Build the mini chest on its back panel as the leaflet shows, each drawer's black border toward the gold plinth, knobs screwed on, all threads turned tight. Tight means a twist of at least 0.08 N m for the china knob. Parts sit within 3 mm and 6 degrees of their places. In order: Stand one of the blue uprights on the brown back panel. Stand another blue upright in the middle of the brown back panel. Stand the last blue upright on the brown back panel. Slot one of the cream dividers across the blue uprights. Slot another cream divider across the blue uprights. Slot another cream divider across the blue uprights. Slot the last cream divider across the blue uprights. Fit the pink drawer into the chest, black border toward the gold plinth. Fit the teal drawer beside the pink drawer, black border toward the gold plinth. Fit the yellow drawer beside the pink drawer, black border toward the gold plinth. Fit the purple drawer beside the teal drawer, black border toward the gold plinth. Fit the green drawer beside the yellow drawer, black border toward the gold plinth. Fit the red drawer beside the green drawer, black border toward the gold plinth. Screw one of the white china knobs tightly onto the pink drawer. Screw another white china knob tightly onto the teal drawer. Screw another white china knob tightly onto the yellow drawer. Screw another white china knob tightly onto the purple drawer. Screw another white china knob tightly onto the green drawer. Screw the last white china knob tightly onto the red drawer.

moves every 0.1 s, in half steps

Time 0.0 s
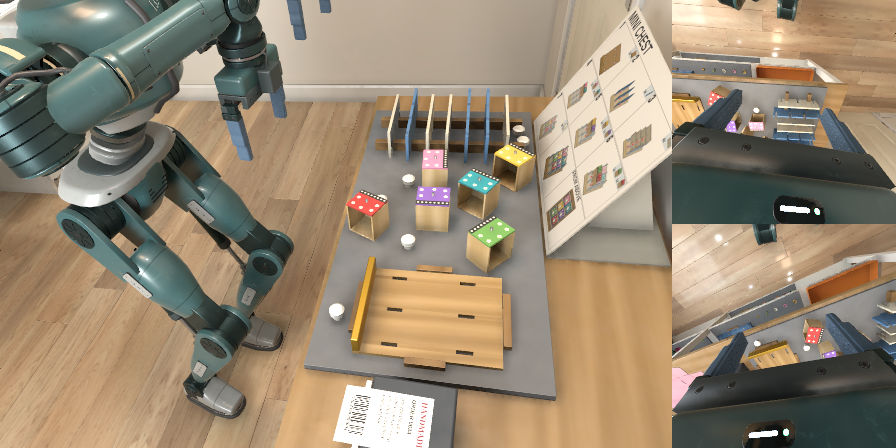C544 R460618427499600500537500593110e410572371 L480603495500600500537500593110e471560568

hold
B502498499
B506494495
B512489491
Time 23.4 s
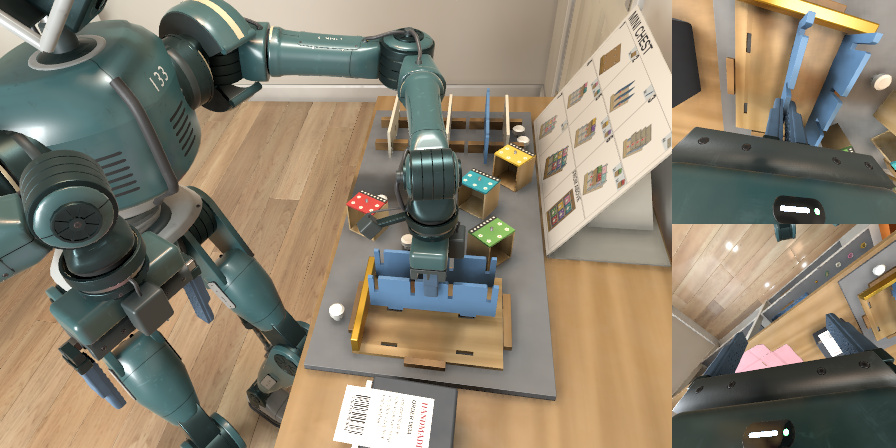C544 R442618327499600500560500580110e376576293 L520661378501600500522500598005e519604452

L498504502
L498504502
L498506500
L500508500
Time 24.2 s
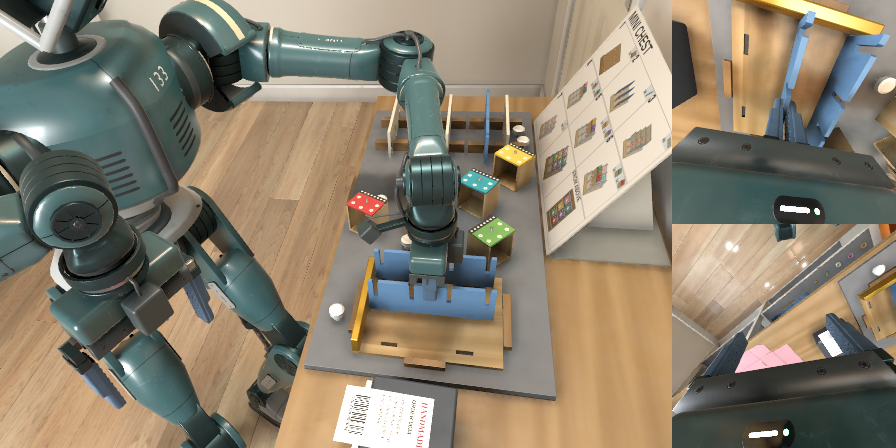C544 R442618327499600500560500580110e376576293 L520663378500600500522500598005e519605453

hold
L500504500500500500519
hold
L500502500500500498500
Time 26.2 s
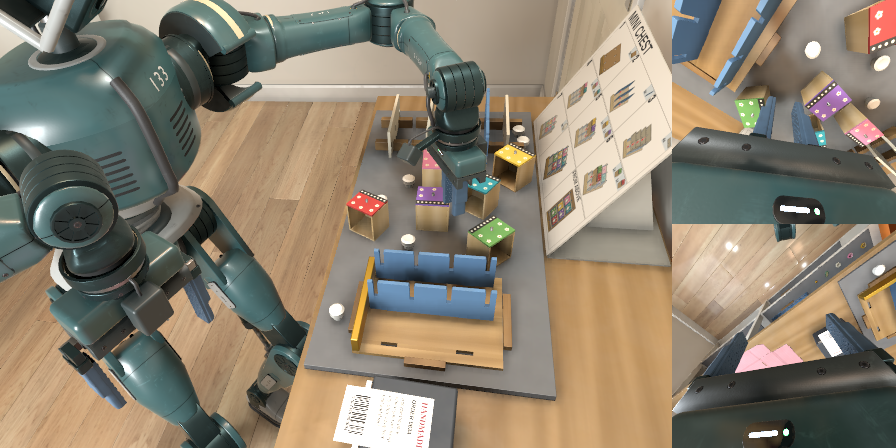C544 R442618327499600500560500580110e376576293 L535652418501600500469500595024e515600486

L547502617502454502500
L547502617502454500500
L547502619500452500500
L545502619500452500500
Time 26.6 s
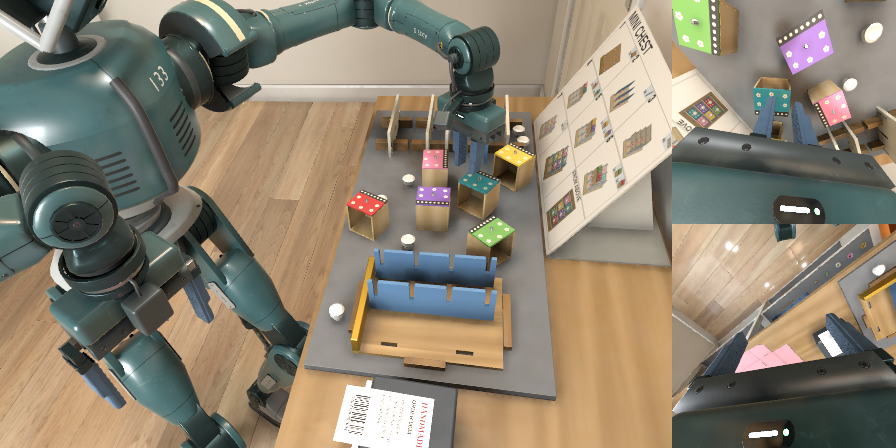C544 R442618327499600500560500580110e376576293 L545652444500600500437500578024e506598504

L547502617502454500500
L547500617502454502500
L547500617500454502500
L547502617500454500500
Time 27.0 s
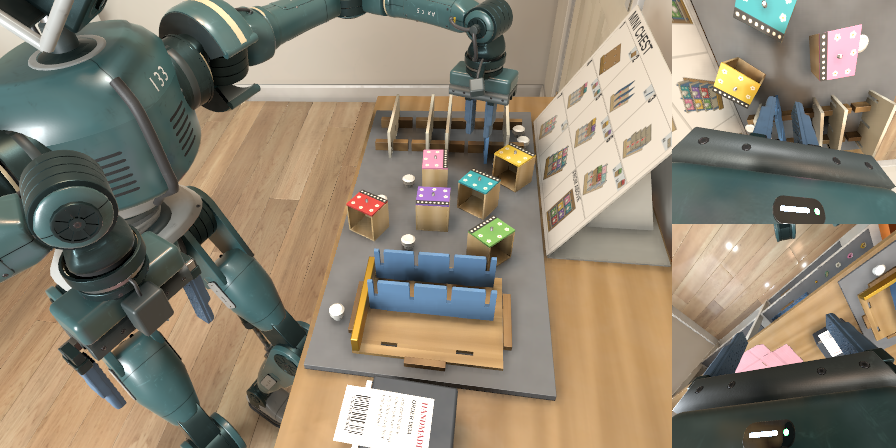C544 R442618327499600500560500580110e376576293 L555652469499600501414499551024e497596514

L547502617502454500500
L542502606502458500500
L533500589500464500500
L524500561500476498500
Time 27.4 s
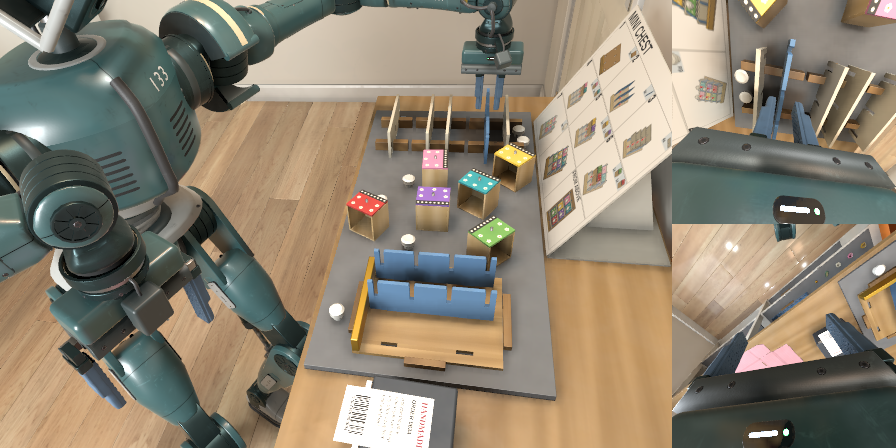C544 R442618327499600500560500580110e376576293 L563653491499600500403499524024e494595517

L514500530502488498500
L505500511502496500500
hold
hold
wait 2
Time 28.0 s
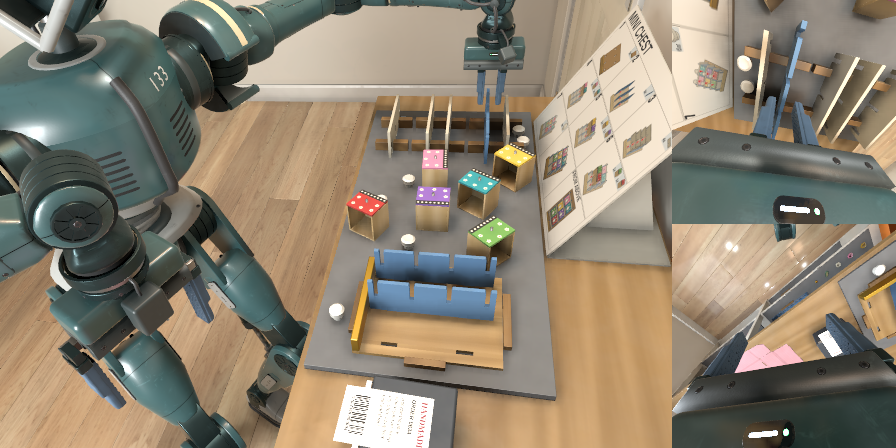C544 R442618327499600500560500580110e376576293 L564653494499600501402499521024e494595517

hold
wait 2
L500508500
L500520500500502500500
L500536500
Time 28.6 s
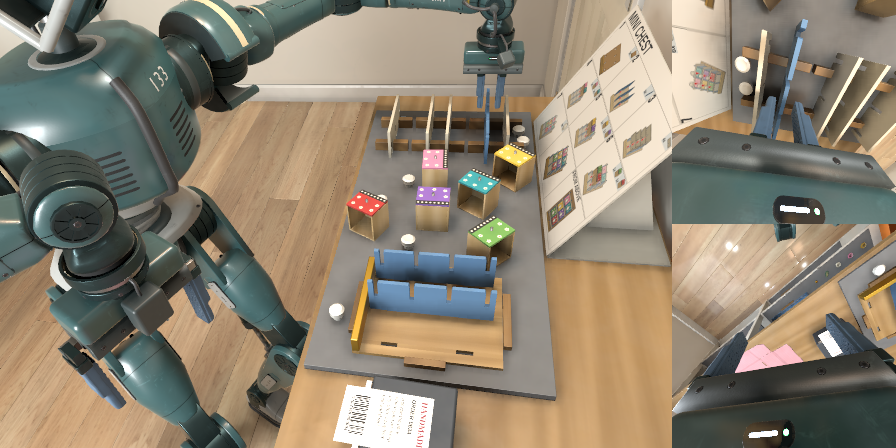C544 R442618327499600500560500580110e376576293 L564656493499600501402499521024e494595517

L500548500
L500542500
L500526500
L500510500
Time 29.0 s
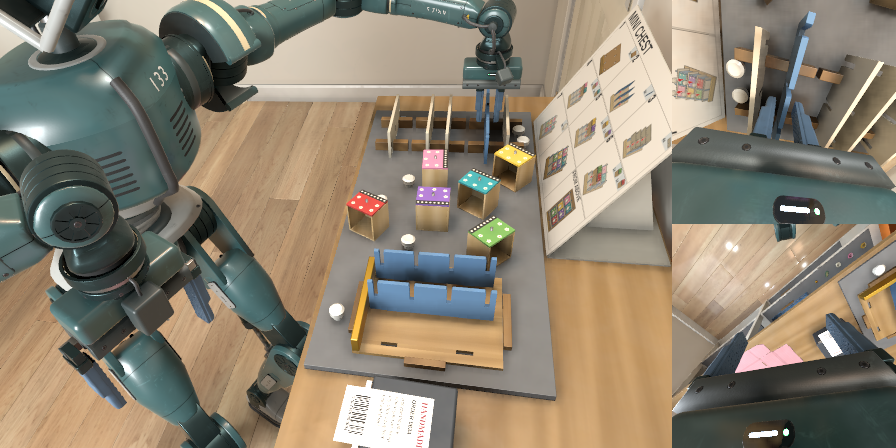C544 R442618327499600500560500580110e376576293 L564663494499600501402499522024e495596517

hold
hold
L500500500500500500476
hold
hold
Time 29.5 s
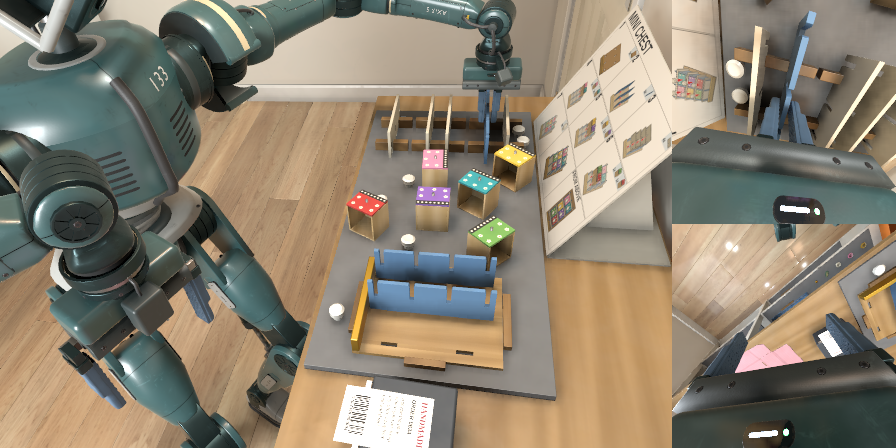C544 R442618327499600500560500580110e376576293 L564663494499600501402499522014e495596517

hold
hold
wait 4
L500490500
L500474500
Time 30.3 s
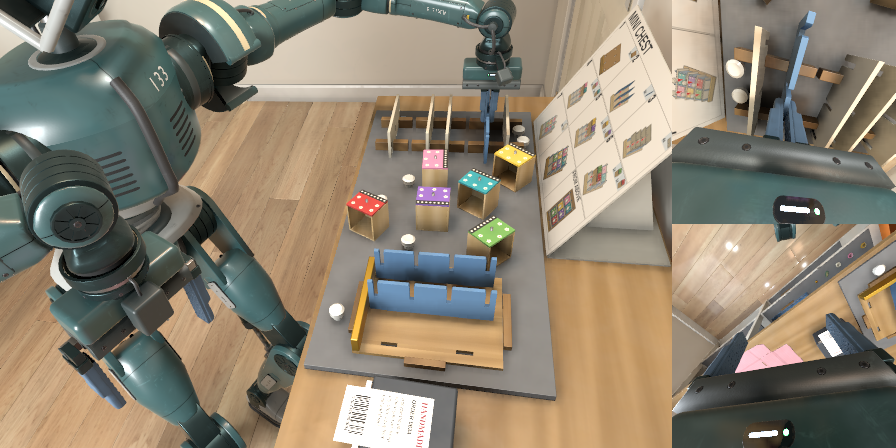C544 R442618327499600500560500580110e376576293 L564662494499600501402499522005e495596517

L500442500
L500416500
L500408500
L498418498
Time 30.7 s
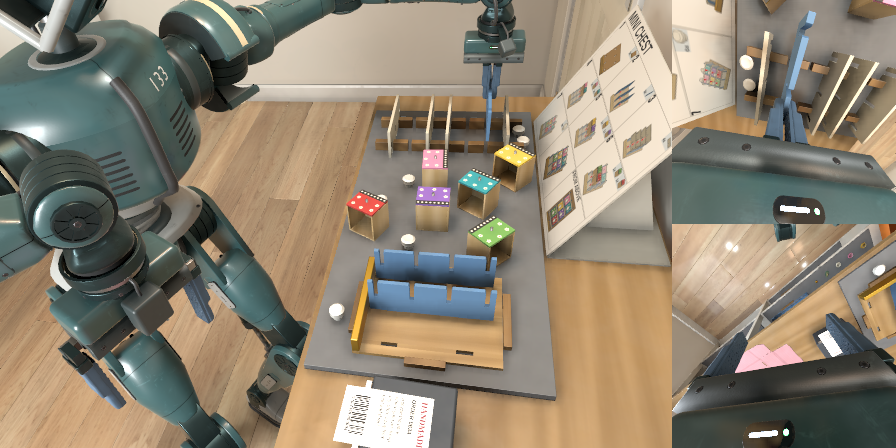C544 R442618327499600500560500580110e376576293 L564647493499600501402499521005e494595517

L495446489500504500500
L490474469500510500500
L478492438500522500500
L469498411500532500500
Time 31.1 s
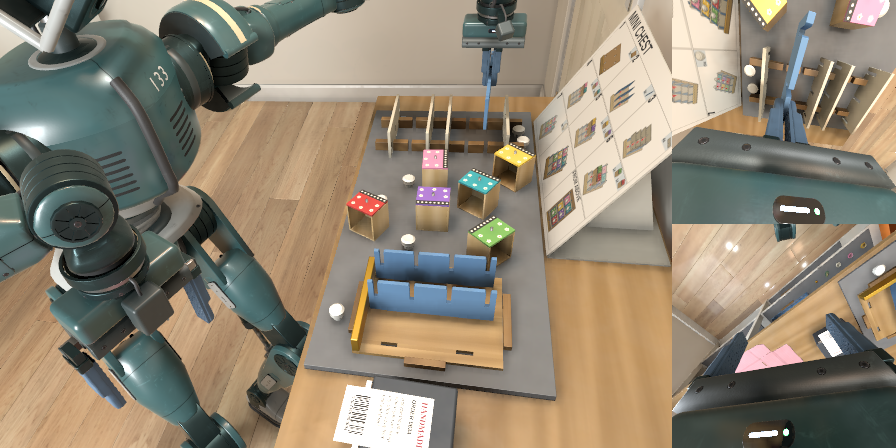C544 R442618327499600500560500580110e376576293 L561639486500600501405499530005e495594517

L460500392500536500500
Re498500500 L457500382500538500500e523500477
L455500381500540500500
L457498380498542500500
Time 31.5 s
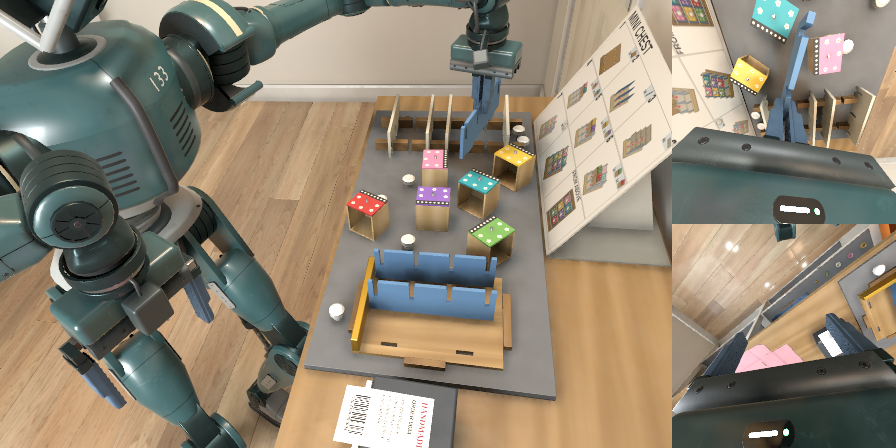C544 R442618327499600500560500580110e376576293 L553639462501600502417500556005e499595512

L455500381498542502500
L457500382498540502500
L457500382500540500500
L455500381500540500500e543500428
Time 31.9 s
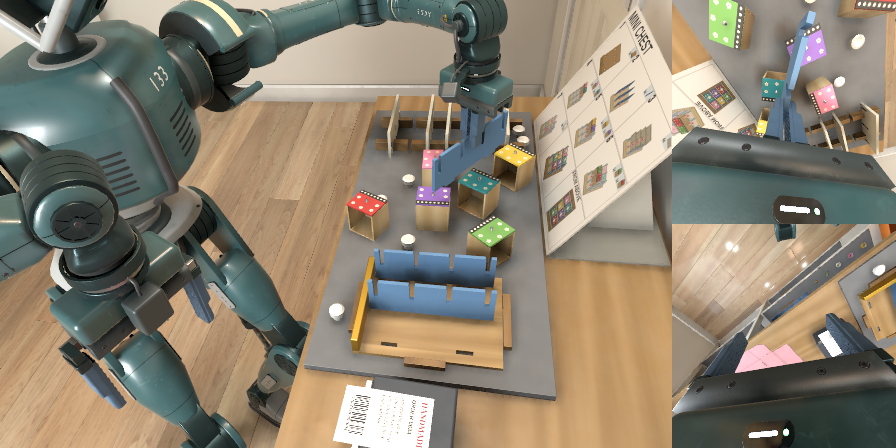C544 R442618327499600500560500580110e376576293 L543639436500600501438499579005e509596500

L455500381500540500500e541496422
L457498380498542500500
L457498382498542500500
L457498382498540500500
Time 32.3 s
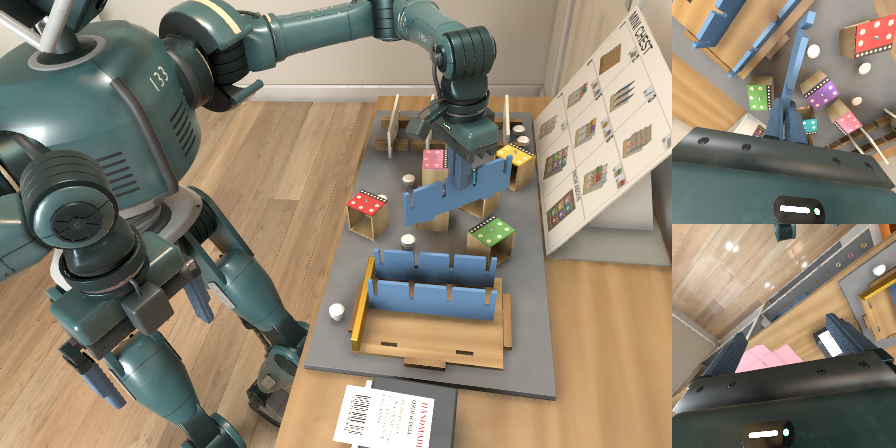C544 R442618327499600500560500580110e376576293 L534639409500600501466499594005e517596480

L457500380500540500500
L455500381500540500500
L455500383498540500500
L457500384498540500500
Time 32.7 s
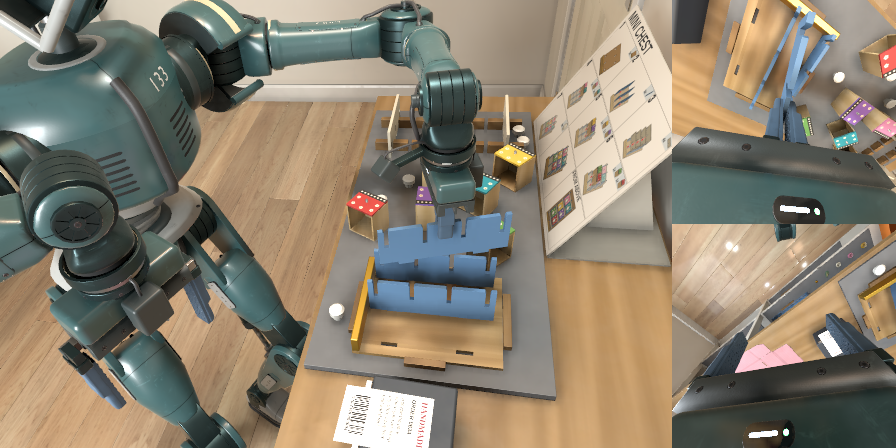C544 R442618327499600500560500580110e376576293 L524639383500600501496499600005e520596456

L460500394498538498500
L466500408498532498500
L478508438500522500500
L488522467500512500500
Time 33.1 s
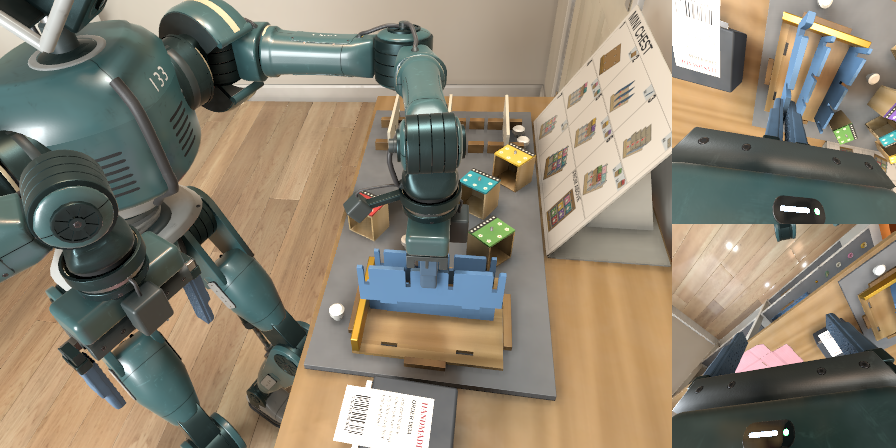C544 R442618327499600500560500580110e376576293 L517640364500600501520499598005e516596437

L496546486
L499568496
L500578500
L500574502
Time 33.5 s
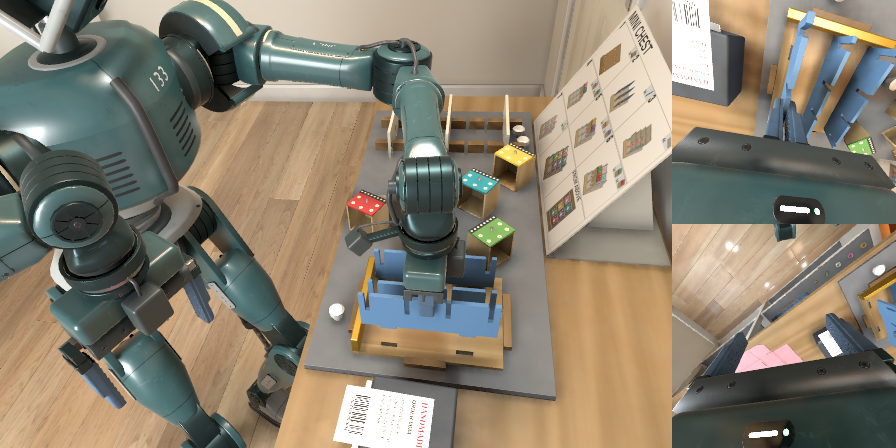C544 R442618327499600500560500580110e376576293 L516653362500600501522499598005e516602436

L502550502
L502526500
L500510500
hold
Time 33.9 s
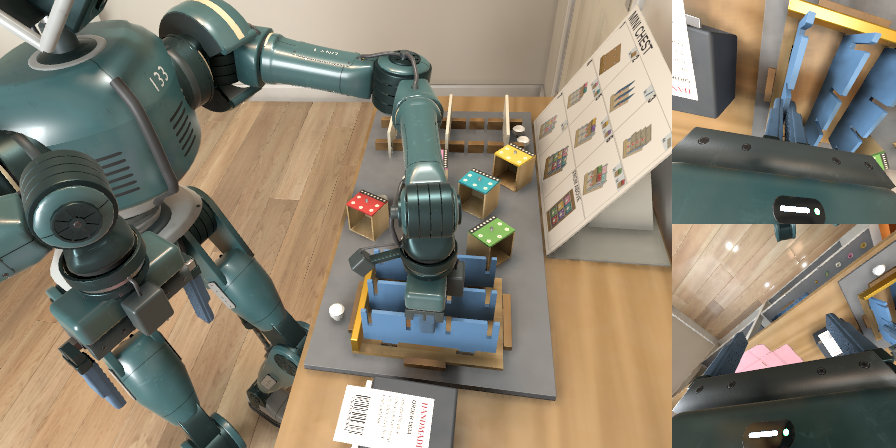C544 R442618327499600500560500580110e376576293 L517661362500600500522500598005e515606436

hold
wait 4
L498500498
L496502499
L496506501
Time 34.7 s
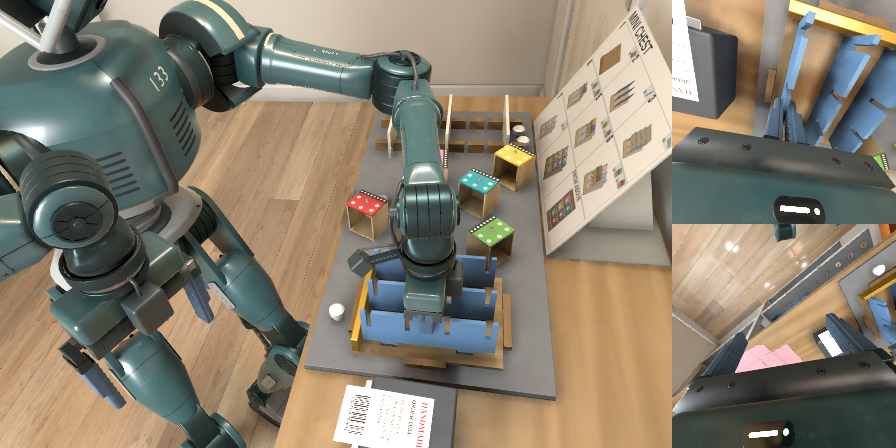C544 R442618327499600500560500580110e376576293 L516661362500600500521500598005e515606436

L498508500
L500510500
L500510500
L500508500
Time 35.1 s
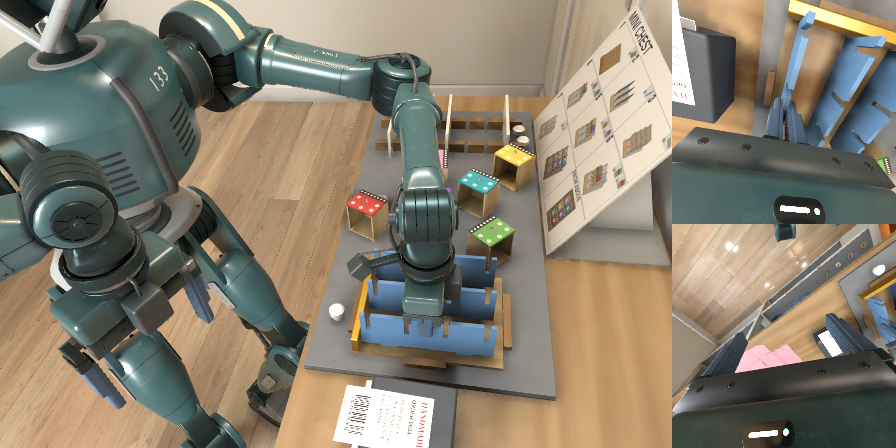C544 R442618327499600500560500580110e376576293 L516663362500600500521500598005e515607436

L500506500
hold
hold
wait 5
L500502502500500500519
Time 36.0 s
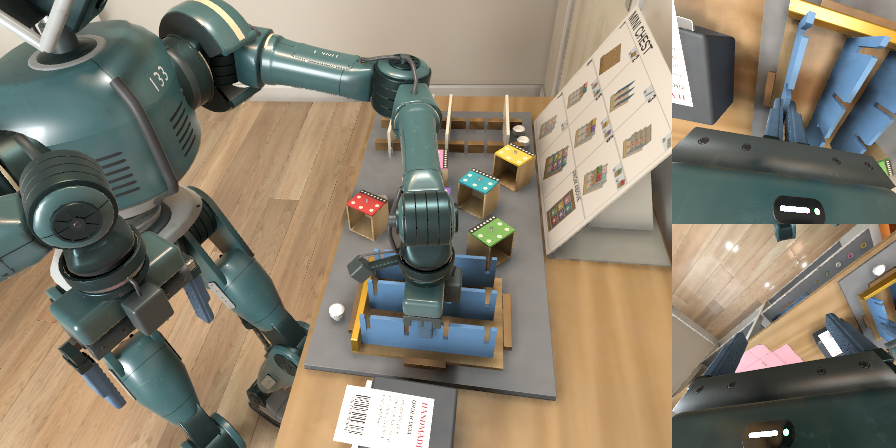C544 R442618327499600500560500580110e376576293 L516664362500600500521500598005e515607436

hold
hold
hold
hold
hold
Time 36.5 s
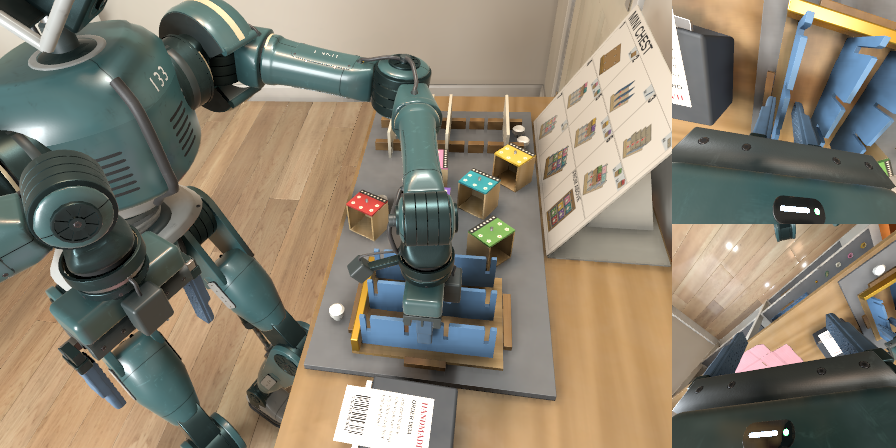C544 R442618327499600500560500580110e376576293 L516664362500600500521500598024e515607436

L500492500
L500482500
L500464500
L500446500
